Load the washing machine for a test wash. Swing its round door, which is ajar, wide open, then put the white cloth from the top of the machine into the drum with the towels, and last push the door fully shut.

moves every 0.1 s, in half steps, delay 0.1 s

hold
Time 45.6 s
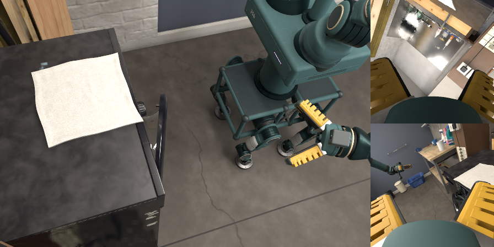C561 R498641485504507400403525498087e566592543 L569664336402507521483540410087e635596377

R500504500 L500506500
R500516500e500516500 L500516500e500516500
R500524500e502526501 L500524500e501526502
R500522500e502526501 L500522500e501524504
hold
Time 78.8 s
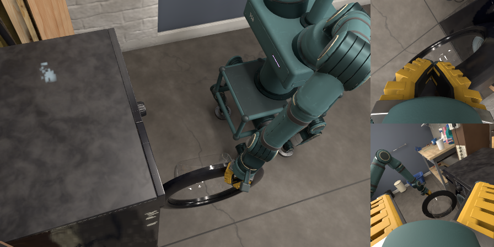C561 R498645485504507400403525498087e566596543 L556759349476595480411487544000e586630363

L474502595
L464502594504502501500
L455500589508502502500
L449502588510500503500
L446502583507500504500
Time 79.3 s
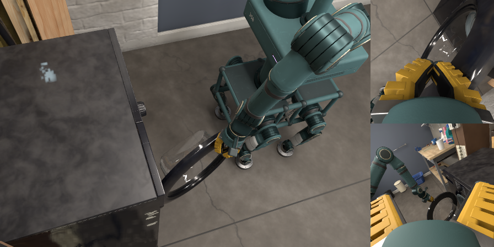C561 R498645485504507400403525498087e566596543 L546759374475595483411484544000e574630373

L448504585507502504500
L449508588509502505500
L446510585509502506500
L441510579508500508500
L434512575510500517500
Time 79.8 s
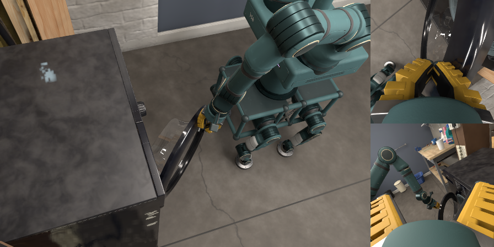C561 R498645485504507400403525498087e566596543 L532761396470595491413477543000e563634383

L428516568510500523500
L422518560506498524500
L417518554503498521500
L417516546497496518500e467548524
L423516533493494517500e466542534
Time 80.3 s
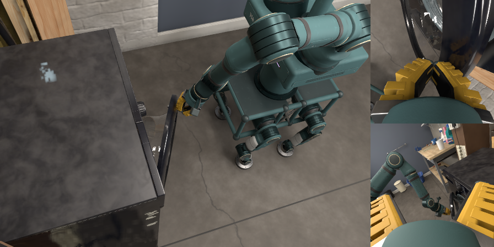C561 R498645485504507400403525498087e566596543 L513766411454589494418460541000e555647386

L429516526490494514500e466534541
L437512520489494509500
L445510512490494508500
L452510510490494508500
L459510506490494508500
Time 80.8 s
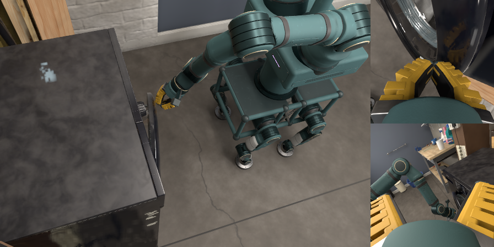C561 R498645485504507400403525498087e566596543 L495769417446582482420455540000e547654397

L464508505490496506500
L468506502491496502500
L473502501494498500500
L484500500
L494498498498500499500
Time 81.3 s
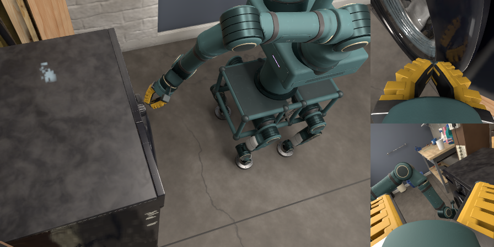C561 R498645485504507400403525498087e566596543 L487771418444579476420456540000e544657404

hold
L500500500
hold
L496500499
L492500498
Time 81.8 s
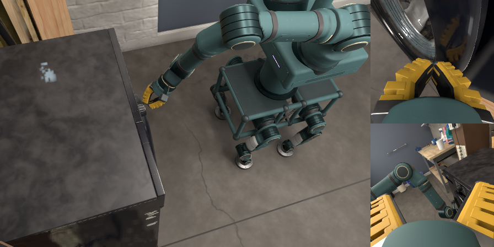C561 R498645485504507400403525498087e566596543 L486771418445579475420457540000e544657405

L488500497
L489500495
L489500495
L488500497
L486500496
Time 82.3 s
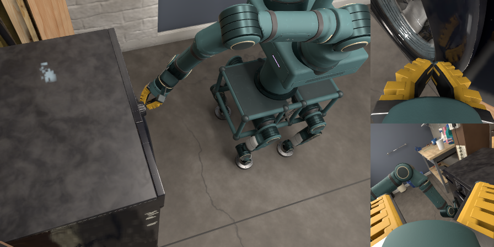C561 R498645485504507400403525498087e566596543 L484771417445580475419457540000e544658405

L486500496
L485500494
L483500493
L481500493
L479500492
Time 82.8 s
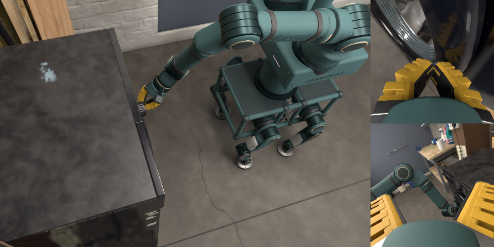C561 R498645485504507400403525498087e566596543 L482771416445580475419457540000e544658406

L477500492
L477500492
L473500491
L470500488
L498502499
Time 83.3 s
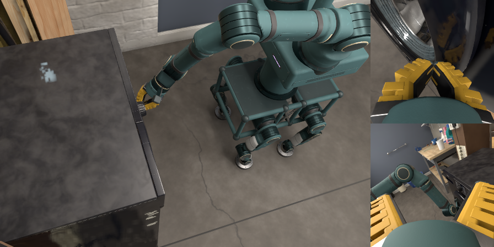C561 R498645485504507400403525498087e566596543 L481771416445580476419457540000e544659406

hold
hold
hold
hold
hold
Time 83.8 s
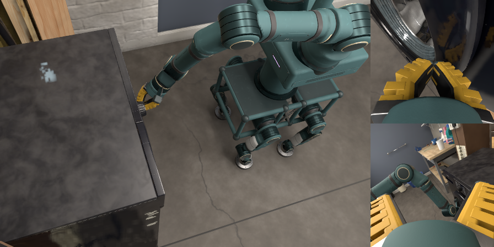C561 R498645485504507400403525498087e566596543 L481771416444579475420456540000e544659406

L531496506506502493540
L568492516512506487540
L586482519512508485540
L585472515513508483540
L579462507515508483540
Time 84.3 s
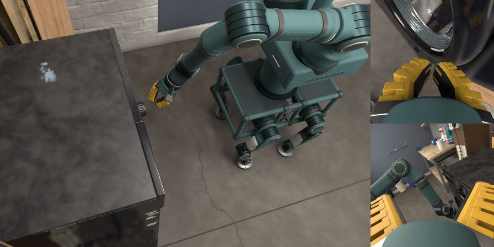C561 R498645485504507400403525498087e566596543 L499766420453587486417462541041e548649400

L574454501515508483540
L563450496512506485540
L550454493510506486524
L526474495506504491500
hold
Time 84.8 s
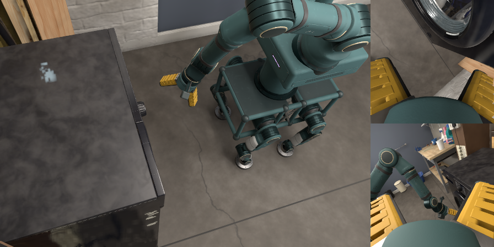C561 R498645485504507400403525498087e566596543 L512756419462592496416467542087e556634396

L502500499
hold
hold
hold
hold
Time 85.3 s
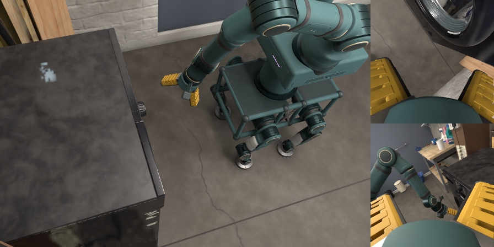C561 R498645485504507400403525498087e566596543 L512756419462593497415467542087e556634396

hold
hold
hold
hold
hold
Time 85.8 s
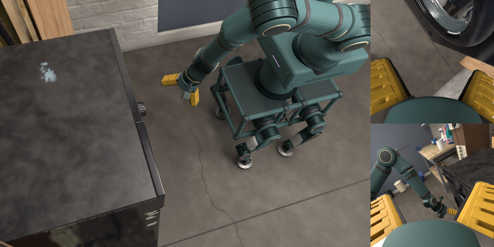C561 R498645485504507400403525498087e566596543 L512756419462593496415467542087e556634396

done
